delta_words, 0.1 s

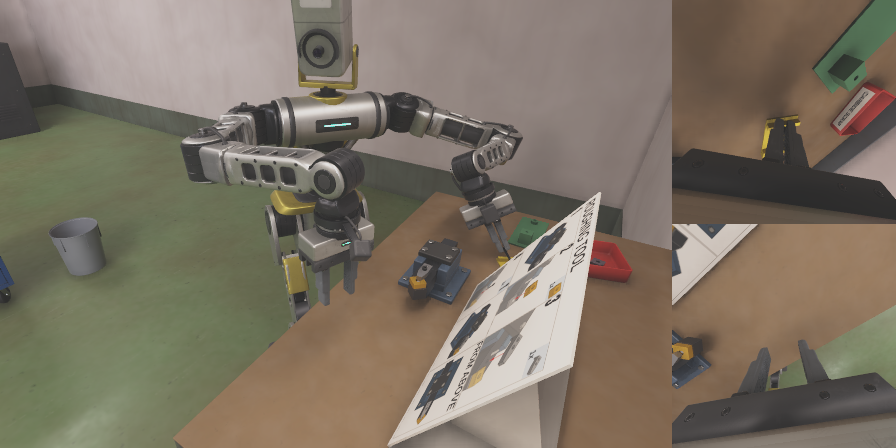R 4 410 499, 1 100 0, -82 1 -57, 40. L 398 489 765, 45 84 -30, 87 -49 -6, 4. Base. Camera 524, 0 49 87, 100 -1 0

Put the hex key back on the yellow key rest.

L left 1 down 5 tipaway 0 close 4 B500500500
